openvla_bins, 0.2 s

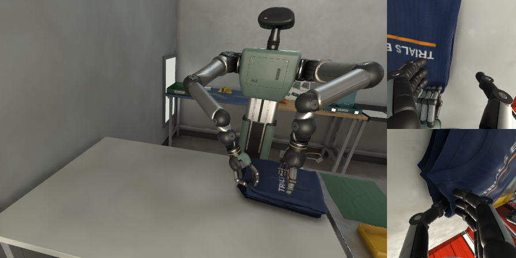R 247 235 915, 46 87 17, 89 -45 -5, 12, tips 0 -15 145, 23 12 147, 0 15 146, -23 12 147. L 363 203 810, -7 91 41, -27 38 -89, 99, tips 0 59 145, 23 -57 147, 0 -57 147, -23 -58 146. Base. Camera 645, 6 -91 -41

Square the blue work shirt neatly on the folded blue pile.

128 128 128 128 128 128 8 128 130 128 128 126 128 128 126 128 128 125 128 128 128 128 128 128 128 202 128 128 128 128 128 128 128 128 128 128 128 128 128 128 128
